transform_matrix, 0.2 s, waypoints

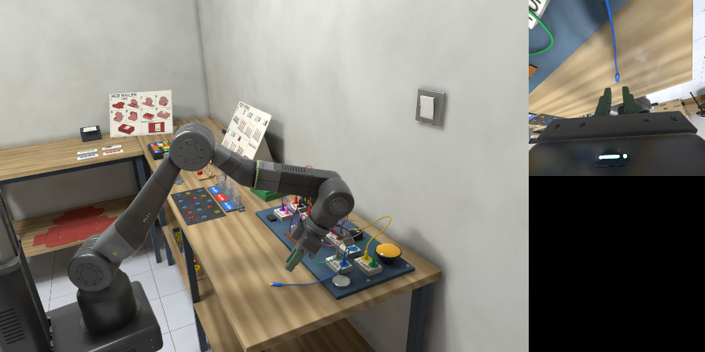R 506 -284 876, -42 32 -85, -61 -80 0, 20. Base. Camera 52 -1012 1483, 44 81 -38, 87 -49 -6
matrix: 0.678 -0.606 -0.415 0.506 -0.517 -0.795 0.317 -0.284 -0.522 0.000 -0.853 0.876; gripper: 0.020
base: 0.000 0.000 0.000

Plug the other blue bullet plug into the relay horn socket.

matrix: 0.647 -0.612 -0.454 0.503 -0.498 -0.791 0.357 -0.284 -0.577 -0.005 -0.817 0.863
base: 0.000 -0.001 -0.001
